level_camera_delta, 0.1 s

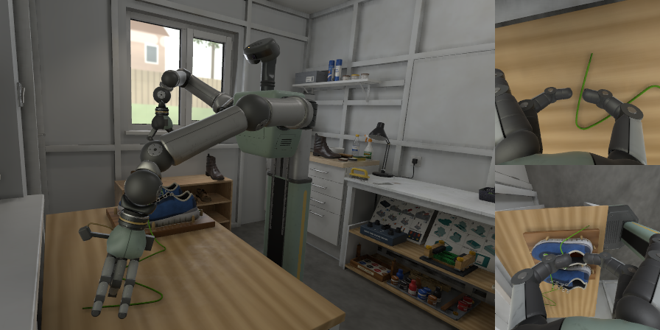R -381 169 1332, 1 100 0, 82 0 57, 16, tips 0 -18 129, 23 102 129, 0 16 130, -23 103 129. L -273 390 581, -24 96 -18, -35 9 93, 14, tips 0 16 128, 23 -103 129, 0 -15 130, -23 -102 130. Base. Camera 1216, 1 17 99, 100 -5 0

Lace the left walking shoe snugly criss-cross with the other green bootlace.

R500500500500500500499t500499500i500500500m500500500r500500500 L521520510503492493500t500501501i500500500m500500501r500500500 B500500500
